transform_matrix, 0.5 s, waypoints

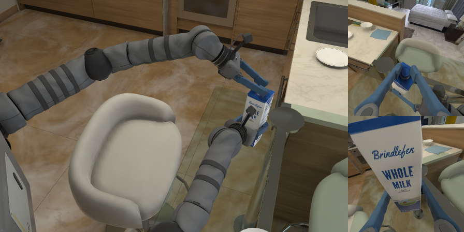R 859 99 82, 80 44 -40, 48 -87 0, 66. L 857 97 244, 69 -44 -58, -54 -84 0, 25. Camera 269 -508 888, 30 65 -70, 91 -41 1
right matrix: 0.351 0.485 0.801 0.859 0.194 -0.875 0.444 0.099 0.916 0.000 -0.401 0.082; gripper: 0.066
left matrix: 0.483 -0.543 0.686 0.857 -0.313 -0.839 -0.444 0.097 0.817 -0.001 -0.576 0.244; gripper: 0.025

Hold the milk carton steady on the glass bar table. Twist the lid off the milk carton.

right matrix: 0.356 0.485 0.799 0.860 0.199 -0.875 0.442 0.099 0.913 0.001 -0.408 0.082; gripper: 0.057
left matrix: 0.568 0.150 0.809 0.856 0.084 -0.989 0.125 0.096 0.819 -0.002 -0.574 0.244; gripper: 0.000
